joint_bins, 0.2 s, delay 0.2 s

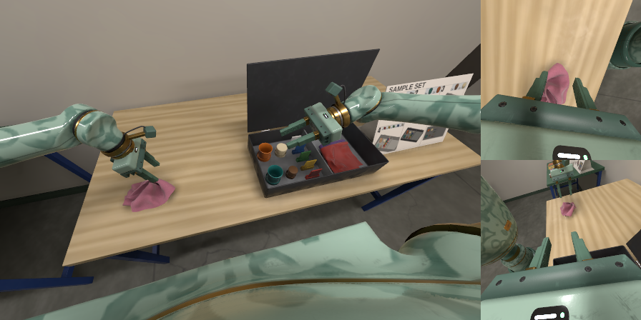R joints 96 77 -113 109 -37 60 -114, 394 -224 265, 2 92 -39, 100 -3 -1, 40. L joints 91 49 -103 106 -111 77 -57, 448 189 160, -1 -22 -98, -100 2 0, 50. Torso joints 378. Base. Head -14 55. Camera 122 -17 604, 56 -14 -82, -24 -97 0

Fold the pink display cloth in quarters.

110 115 139 130 154 115 113 94 125 119 121 120 119 131 132 116 128 128 128 128 128 128
